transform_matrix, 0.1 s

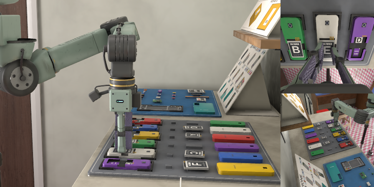R 542 -192 37, 0 0 -100, -14 -99 0, 20. Base. Camera 551 -1239 369, 3 98 -19, 100 -3 1
matrix: 0.991 -0.136 0.002 0.542 -0.136 -0.991 -0.002 -0.192 0.003 0.002 -1.000 0.037; gripper: 0.020
base: 0.000 0.000 0.000

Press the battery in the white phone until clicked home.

matrix: 0.991 -0.135 -0.001 0.542 -0.135 -0.991 0.000 -0.192 -0.001 0.000 -1.000 0.036
